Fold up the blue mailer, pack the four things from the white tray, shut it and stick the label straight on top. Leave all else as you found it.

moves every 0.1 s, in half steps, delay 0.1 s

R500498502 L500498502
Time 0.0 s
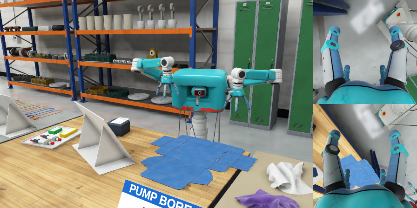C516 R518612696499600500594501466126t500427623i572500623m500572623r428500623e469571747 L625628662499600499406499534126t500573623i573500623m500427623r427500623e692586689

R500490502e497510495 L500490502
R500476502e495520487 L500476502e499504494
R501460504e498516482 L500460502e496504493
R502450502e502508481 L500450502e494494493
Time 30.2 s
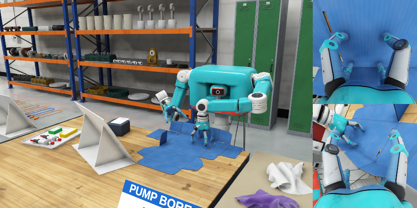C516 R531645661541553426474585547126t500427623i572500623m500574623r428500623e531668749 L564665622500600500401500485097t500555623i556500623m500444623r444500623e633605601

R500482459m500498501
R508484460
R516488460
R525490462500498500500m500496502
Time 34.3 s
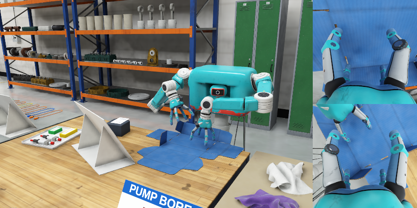C516 R536639638530589466412540526126t500428623i572500623m500573623r427500623e499635714 L564658616485599503402485490125t500569624i571500624m500430624r423500622e640603598

R500562480520458539500e505458456 L564456432504512538500t500503499i499500500r506500502
R507566494524458536500e508460460 L570464433504512538500
R515564511525456534500e511464463 L578466451502512538500i499500500r500500499
R520560520524458530500e513466465 L585466476502512538500r497500498
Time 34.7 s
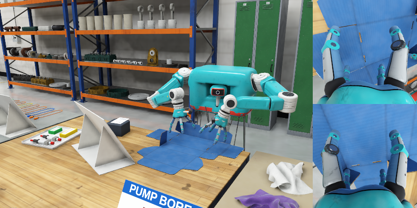C516 R536653635510599489400510500126t500428623i572500623m500573623r427500623e499623704 L577649602458590508409458498126t500573623i572500623m500427623r430500626e668602593

R516550517516476517500e510484480 L588470513502512538500r496500497
R508538511505492505500 L584476542500510539500r496500497
R504534509 L576492564499510537500r496500497
R503530505 L562508575499510537500r496500497
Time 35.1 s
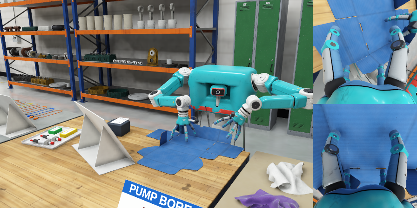C516 R538664638500600500401500484126t500428623i572500623m500573623r427500623e501620699 L595643606434574512426433505126t500573623i573500623m500427623r431500626e700600600

R503518504 L522520575500508539500r496500497
R503510504i501500500 L481524569499508537500r496500497
Rm500498500 L456516546499504525500r496500497
L451504518r496500497
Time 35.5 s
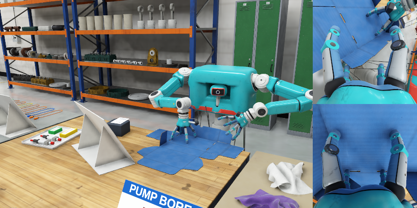C516 R538666639499600500401499484126t500427623i573500623m500574623r426500623e501622700 L597647621418554516447416510126t500573623i573500623m500427623r432500626e713605608

L458492492500500500500r496500497
Rm500497501 L467482476m500501501r496500497e467494478
Rr502500501 L469478476r496500497
L465476481r496500497
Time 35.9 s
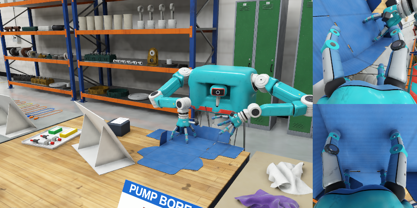C516 R538666639499600500401500484126t500427623i573500623m500574622r426500623e501622700 L588645619417553516448415510126t500573623i573500623m500425622r432500626e706611605

Ri500500499m500497502 L463478489r496500497
Rm500496502 L460480496m500504502r495500497
L458482505m500505502r495500497
L458488513500502500500m500506502r495500497
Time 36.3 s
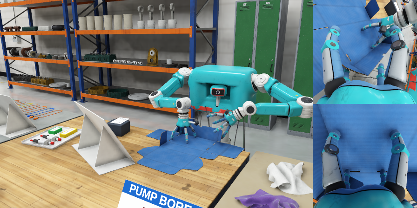C516 R538667639499600500401499484126t500427623i573500623m500574623r426500623e501622700 L580641617417553516448415510126t500573623i573500623m500424622r432500626e698612601

Rr503500501 L460494523500508500500m500506502r496500497
Rm500495502 L464498532500512502500m500506502r496500497
Ri499500500 L471504539500514502500r496500497
Ri499500501 L478508541500514500500r496500497
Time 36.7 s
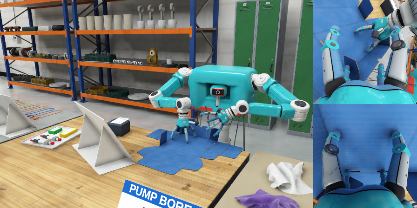C516 R538667639499600500401499484126t500427623i573500622m500574623r427500623e501622700 L572641623418553522449415513126t500573623i573500623m500428623r432500626e688616599

L486512542500514500500r496500497
Rt500500501m500494503r503500502 L494514542500514500500r495500497e484506499
Ri499500501 L501514535500512500500m500501501r495500497
L504510528500510500500r495500497
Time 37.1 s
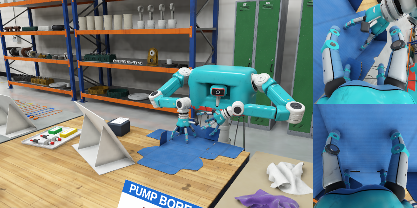C516 R538666639499600500401499484126t500427623i573500623m500574623r427500623e501622700 L569644632421553530450415519126t500573623i573500623m500430624r432500626e682618599

L503506516m500499500r496500497
Rm500494502r503500501 L501502506r496500497
Rt500500499 Lm500498499r496500497
Rm500494502r504500501 Lr496500497
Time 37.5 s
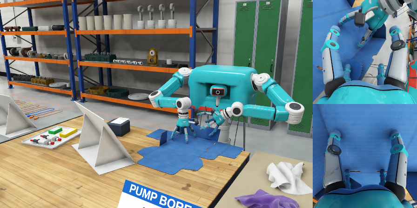C516 R538666639499600500401499484126t500427624i573500623m500573623r427500623e501622700 L570645635422553533451415521126t500572623i573500623m500430625r432500626e682619599

Lm500497499r496500497
Lm500497498r495500497
L499496496m500497498r495500497
Rm500493502 L496488480499500496500m500497498r495500497
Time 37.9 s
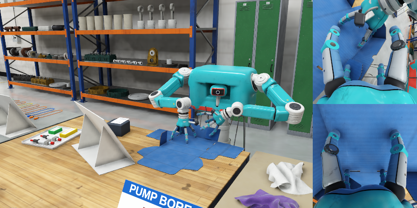C516 R538666639499600500401499484126t500427623i573500623m500573623r427500623e501622700 L570645635422553533451415521126t500572623i573500623m500429624r432500626e682619599

L497478464497502495500m500497499r496500497
L509476453m500497499r496500497
L524476448500500498500m500499500r496500497
L540482455m500501501r496500497
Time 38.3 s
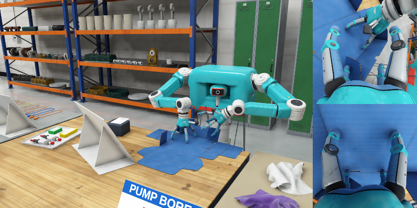C516 R538666639499600500401499484126t500427623i573500623m500573623r427500623e501622700 L571642626424556533449417522126t500572623i573500623m500426622r432500626e682614597

Rt500501501 L547490460t500495500i496500500m500506501r500500497
L529498443500502498500t500488500i488500500m500513501r507500497
L504502420499504496500t500488500i488500500m500512500r508500497
Ri498500500m500493503 L489502408499504496500t500490499i489500499m500511499
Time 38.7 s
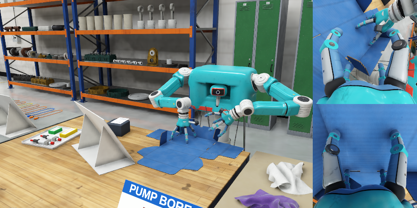C516 R538666639499600500401499484126t500427623i573500623m500573623r427500623e501622700 L578640614425557533448418523116t500564623i565500624m500435624r437500625e691610598

Rr505500502 L489502408497504496500t500493500i496500500m500503500r506500499
L491502408497504496500t500496500i496500500m500504500r503500499
L491504408497504496500t500502500m500503500r504500499
R503508504495502503500t500501500i499500501 L489508408499504496500t500502500r502500500
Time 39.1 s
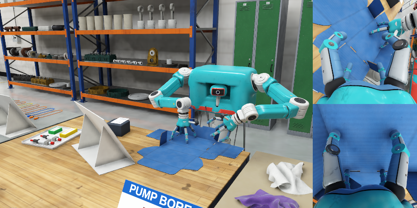C516 R538666639499600500401499484126t500427623i573500623m500573623r427500623e501622700 L576641594427559535447419526100t500556623i557500623m500442623r443500623e685612597

R503506504489502506500 L488516413499504496500m500501500
R503506504485500507500 L487540427497504496500t500495501i490500501m500509501r509500501
R503506504484500509500r505500503 L487558446498504498500t500497500i499500500m500501500r501500500
R503506504483502508500 L483550477t500494500i493500500m500508500r507500500
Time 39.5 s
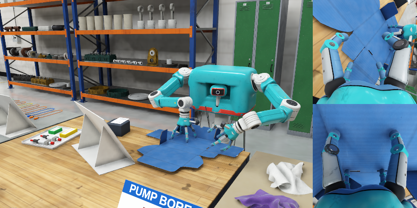C516 R539666639494600493401493484126t500427623i572500623m500571624r427500623e501622701 L573648576430561537446421528095t500556624i552500624m500447624r448500624e673614596

R503506504485502507500m500495502r506500503 L476530505498500498500t500501499i504500499m500497499r496500499
R503508504491500504500m500496501 L471514520
L468502525r495500500
Rm500497501 L473488520t500501500m500497500
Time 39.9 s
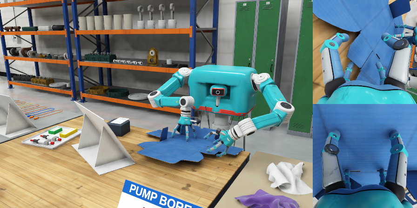C516 R539665639489598487402487485126t500427623i572500623m500571624r426500623e500622702 L568654577431562537446421529095t500555623i554500623m500446623r446500623e666617597

Rt500502501i501500500r507500502 L481478516i501500500
R500512500503500493500 L482478512
R498512498510500490500m500498501 L480482510
R498514498514500489500r507500502 L473480510497500495500
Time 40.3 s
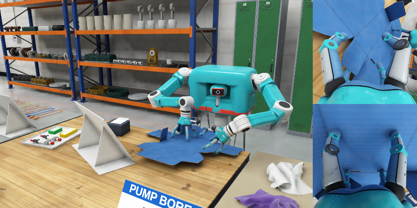C516 R539666639492599490402490485126t500427623i573500623m500571624r426500623e500622702 L563650581431562537446421529100t500556623i555500623m500443623r444500623e664616597

R500514500512500489500i499500500 L472476512494500489500m500502501
R500512500508500490500m500498501 L467474517491500484500m500503501
R500512502507500493500 L464476524490500480500
L459480529490500480500m500505500
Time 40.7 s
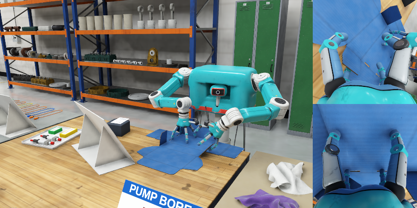C516 R538666638499600499401499484126t500427623i573500623m500572624r427500623e501622700 L557646584437570534438429533101t500556623i555500623m500442623r444500623e658611595

Rm500498501 L457488531490500480500
Rt500501500i499500500 L455498532490500482500m500505500
L455506532491500486500
R500510502m500498500 L457514531493500487500
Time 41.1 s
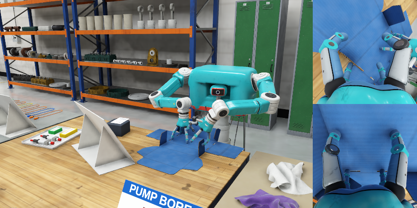C516 R539666639499600500401499484126t500428623i573500623m500572624r428500623e502622700 L547645590448581528429441538098t500556623i555500623m500444623r444500623e646604596

L461522528494500489500
L468530525
Rt500500501r506500503 L473534520
L480538514500500500500
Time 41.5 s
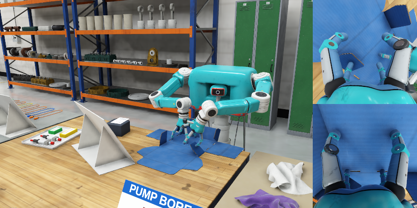C516 R539666638499600500401499484126t500428623i573500623m500573623r427500623e502622700 L540651596453585525425447540097t500556623i555500623m500445623r444500623e636603600

Ri499500501m500498501 L486534511
Rt500501500 L495520505
hold
Lm500499501
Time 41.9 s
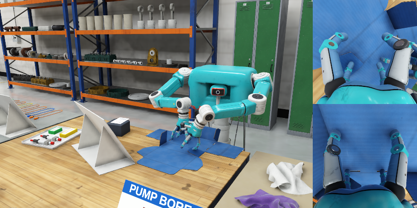C516 R538666638499600500401499484126t500428624i573500623m500572623r427500623e502622700 L537656597453585525425447540095t500556623i555500623m500448623r444500623e632606602

Lm500498501
Rr506500502 Lm500497501
Lm500496501
L498500502
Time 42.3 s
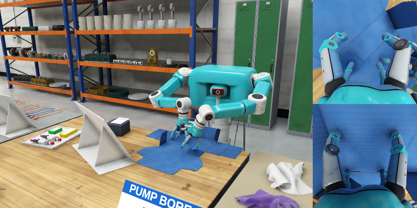C516 R538666638499600501401499484126t500428623i573500623m500572623r427500623e502622700 L537656597454585525425447540095t500556623i555500623m500448623r444500623e632606602

Ri498500501 L500478500m500495500
Rm500499502r506500502 L503452495m500495500
Rt500500499 L514430487
Ri498500500 L525426481
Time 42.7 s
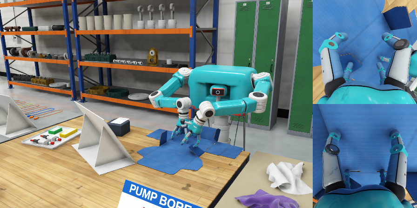C516 R539666638499600500401499484126t500428623i573500623m500573624r427500623e502622700 L538650597453585525425447540099t500556623i555500623m500443624r444500623e633604601

L537430472m500501500
R500506502m500498500 L544440466496504499500t500495500i495500500m500503499r504500500
R500490500t500500501 L537468470477522497500t500494500i494500500
R497474496499502496500 L524498479458540494500m500504500r504500500
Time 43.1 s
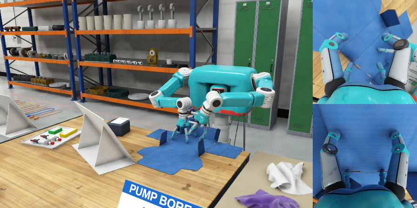C516 R539666639498600500401498484126t500427622i572500623m500572624r428500623e502622700 L546636590454586523426449544096t500554623i553500623m500444623r446500623e640596597

R492476481i500500501m500500499r502500500 L521512481451550492500i494500500m500505500r505500500
R490490469i501500500m500502499r497500499 L521512481449552488500i495500500m500506500
R493506477500500500500r495500498 L521512481450552486500t500499500i495500500m500505500r505500500
R496518493 L521512481454552483500t500498500i495500500m500505500r505500500
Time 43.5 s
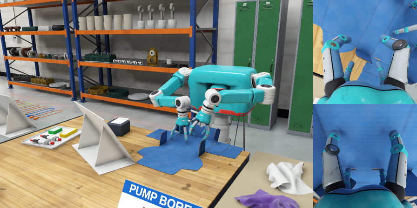C516 R537663634500600500401500485126t500427623i572500623m500572624r431500624e503620698 L551639586466594504448478583087t500550623i547500623m500450623r451500623e641592597

R500524502 L521512483457554478500t500497500i495500500m500505500r505500500
R502524502 L519512484461550477500t500497500i495500500m500505500r505500500
R502518502 L511516492475530487500t500496500i495500500m500505500r505500500
L504522497491510496500t500495500i495500500m500505500r505500500
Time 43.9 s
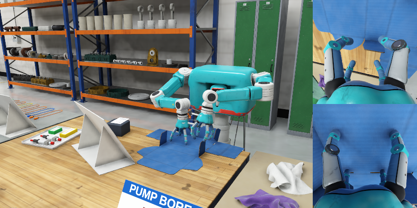C516 R537666633499600500401499485126t500427623i572500623m500574623r427500623e504621697 L555642581478596484482512598078t500547623i542500623m500455623r456500623e639588597

L500524500t500495500i495500500m500505500r505500500
Rm500498501 L498522500t500495500i495500500m500505500r505500500
Rr501500501 L500522500t500495500i495500500m500505500r505500500
Ri501500500 L500522500t500495500i495500500m500505500r505500500
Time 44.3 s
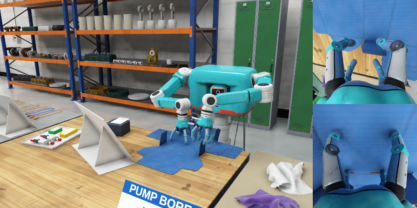C516 R537666633499600500401499485126t500427623i572500623m500574623r427500622e504621697 L555648581479596483484514598067t500541623i536500623m500460623r462500623e639590597

L500522500t500495500i495500500m500505500r505500500
Rm500497501r501500501 L500520500t500495500i495500500m500505500r505500500
L500512500t500495500i495500500m500505500r505500500
Rt500501500 Lt500495500i495500500m500505500r505500500
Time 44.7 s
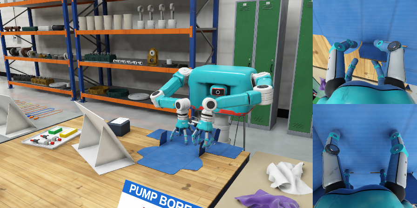C516 R537666633499600500401499485126t500427623i573500623m500574623r427500623e504621697 L555653581479596483483514598056t500535623i531500623m500466623r467500623e639593598

Rm500497501 Lt500495500i495500500m500505500r505500500
Lt500496500i495500500m500505500r505500500
Lt500496500i495500500m500505500r505500500
Lt500496500i495500500m500505500r506500500
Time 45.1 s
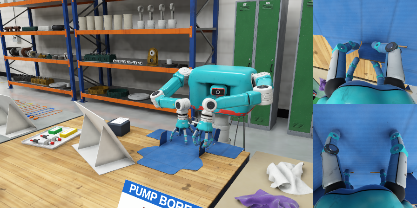C516 R537666633499600500401499485126t500427623i573500623m500573623r427500623e504621697 L555653581479596483483514598044t500529623i525500623m500472623r473500623e638593598

Rm500496502r502500501 Lt500496500i495500500m500505500r506500500
Lt500496500i495500500m500505500r506500500
Rt500501501 Lt500496500i495500500m500505500r506500500
Lt500496500i495500500m500505500r506500500
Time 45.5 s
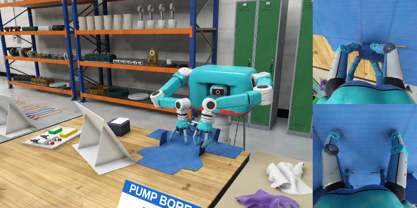C516 R537666633499600500401499485126t500427623i573500623m500573623r427500623e504621697 L555653581479596483483514598034t500524623i520500623m500477623r479500623e638593598

Lt500496500i495500500m500505500r506500500
Lt500496500i495500500m500505500r506500500
Lt500496500i495500500m500505500r506500499
Lt500495500i495500500m500505500r506500499
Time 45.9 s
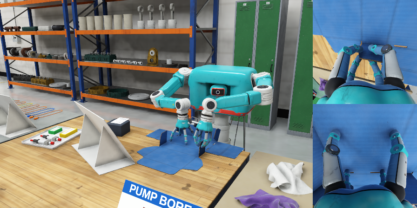C516 R537666633499600500401499485126t500427623i573500623m500573623r427500623e504621697 L555653581479596483483514598024t500520623i514500623m500483623r486500624e638593598

Rm500495502 Lt500495500i495500500m500505500r506500500
Lt500495500i494500500m500506500r505500500
Lt500495500i494500500m500506500r501500500
Rr503500500 Lt500495500i499500499m500506499r500500499
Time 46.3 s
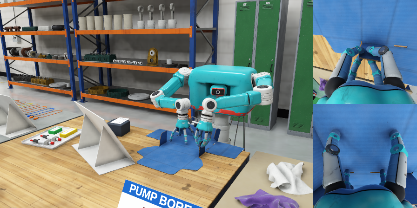C516 R537666633499600500401499485126t500427623i573500623m500573623r427500623e504621697 L555653581479596483483514598012t500514623i510500624m500488624r490500624e638593598

Lt500495500m500506499
Ri501500499r503500501 Lt500495500m500501499
Lt500498499i494500498m500504498r504500498
Rt500502500m500494502 Lt500493495i485500492m500513492r513500493
Lt500488491i478500486m500522486r521500487
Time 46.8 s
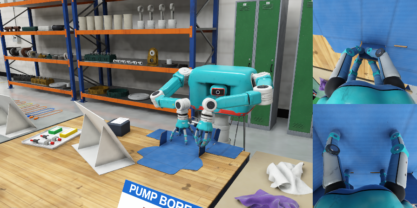C516 R537666633499600500401499485126t500427623i573500623m500573623r427500623e504621697 L555653581479596483483514598006t500509624i510500624m500490624r489500623e638593598

Lt500486491i476500484m500524484r523500485
L500498500r521500486
L502496502m500522485
Rt500502501 L506490509i478500485
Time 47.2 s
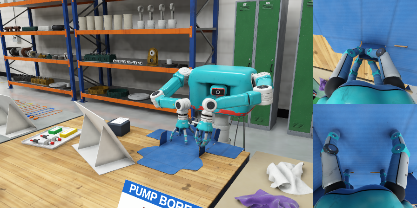C516 R537667633499600501401499485126t500427623i573500623m500573623r427500623e504621697 L555653581479596483483514598002t500508622i507500623m500492623r492500622e638593598

Rr504500502 L511484516
Ri500500501m500493502 L515482523
L518480529
Rm500493503 L523480534
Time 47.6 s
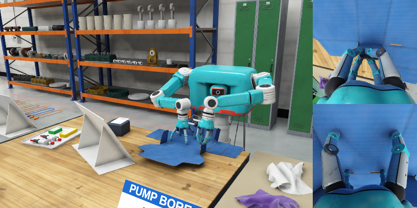C516 R537666633499600500401499484126t500427623i573500623m500573623r426500623e504621697 L558651584479596482483514598003t500508622i508500623m500492623r492500622e641592597

Rt500503502m500494503 L525484540
R496518503 L525490544
Rr506500503 L526496546
Rr507500503 L524502546t500485490r519499487
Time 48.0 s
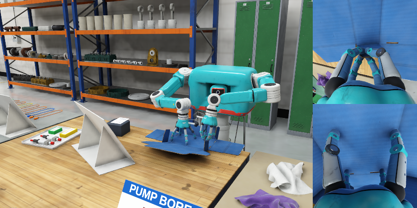C516 R537666633499600500401498484126t500426623i573500623m500571624r425500623e504621697 L564649591479596481482515597005t500509623i508500623m500491623r493500622e647590595

Rt500504502m500496502 L518506539
L510508529r517499488
Rt500504501i499500500r508500503 L504512518
Rm500497501
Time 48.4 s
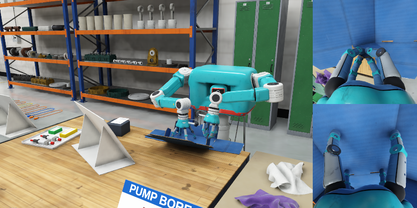C516 R537666633499600499401499484126t500427624i573500623m500571624r426500623e504621697 L568648596478596480482516597005t500509623i507500623m500491623r493500622e650589594

L500512512
R496520501i499500500r509500503 L500508512
R496522501m500498501 L502500508
R496524501 L504494509
Rt500504501r510500503 L508492521i479499486m501524484r517499489
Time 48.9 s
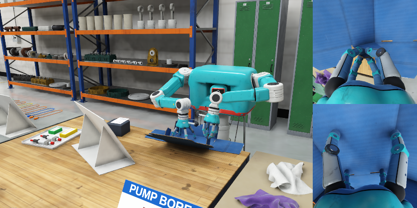C516 R537666633499600499401498484126t500427623i573500623m500572624r426500623e504621697 L568648596479596481482515597005t500509623i507500623m500491623r493500622e650589594

Rm500498500 L511492533
L514498538
Rm500499500r511500503 L514502538
L514508536
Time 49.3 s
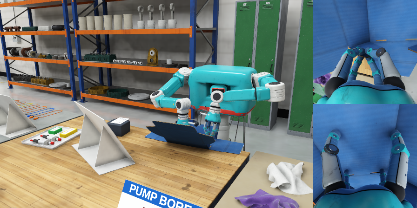C516 R537666634499600499401499483126t500428623i572500623m500572623r426500622e503621697 L571648601479596481482515597005t500509623i507500623m500491623r493500622e652588594

Rr512500504 L513514534i479499487m501524484r517499489
Rt500502501 L511516533i479499487m501524484r517499489
Rr512500505 L507516525i480499487m501524484r517499489
Rr513500505 L503512516i480499486m501524483r517499488
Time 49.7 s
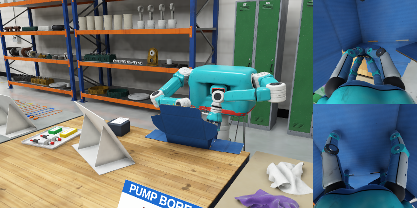C516 R537666634499600499401499483126t500428623i571500623m500572623r426500622e504621697 L574650607479596481482515597005t500509623i507500623m500491623r493500622e653589593

Ri502500500 Li480499486m501525483r517499489
Rt500501501i503500500m500499501r513500505 Li480499487m501525483r517499489
Li480499487m501525483r517499489
R494516499i504500499r513500505e498502502 Lt500484489i480499487m501525483r517499489
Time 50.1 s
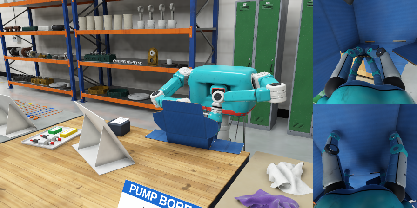C516 R537666634499600499401499483126t500428623i570500624m500572623r426500623e504621697 L574650608479596481482515597005t500509623i507500623m500491623r493500622e653590593

R494500499i505500498e496494501 Li480499487m502525483r517498489
R495486503502498500500r513500504 Li480498487m502525483r517498489
R499484515500482500500t500500499i505500497 Li480498487m502525483r517498489
R504494522498474498500t500499499i504500497m500500499r502500500 L502510510i480498487m502524483r517498489
